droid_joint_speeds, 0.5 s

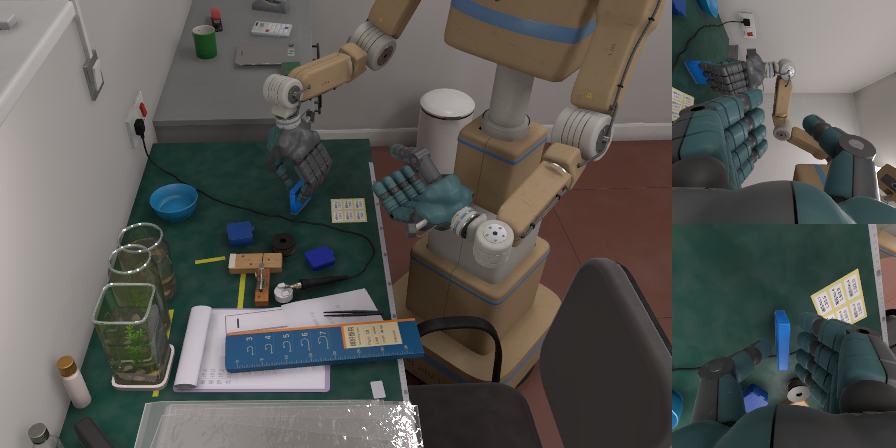R joints 19 17 77 -157 97 77, 491 -307 79, -5 11 -99, -26 96 12, 37, tips 0 -32 179, 43 30 183, 14 30 183, -14 30 183, -43 30 183. L joints 28 9 50 106 -97 80, 504 14 287, -12 -98 13, 7 12 99, 56, tips 0 42 180, 43 -39 183, 14 -39 183, -14 -39 183, -43 -39 183. Torso joints 664. Camera 1411 664 1075, -56 -51 -65, -68 74 0

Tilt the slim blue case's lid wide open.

[0.00, 0.00, 0.00, 0.00, 0.00, 0.00, 0.85, 0.000, 0.010, 0.001, 0.000, -0.013, 0.000, 0.000, -0.013, 0.000, 0.000, -0.013, 0.000, 0.000, -0.013, 0.000, 0.00, 0.00, 0.00, 0.00, 0.00, 0.00, 0.64, 0.000, 0.000, 0.000, 0.000, 0.000, 0.000, 0.000, 0.000, 0.000, 0.000, 0.000, 0.000, 0.000, 0.000, 0.000, 0.000]
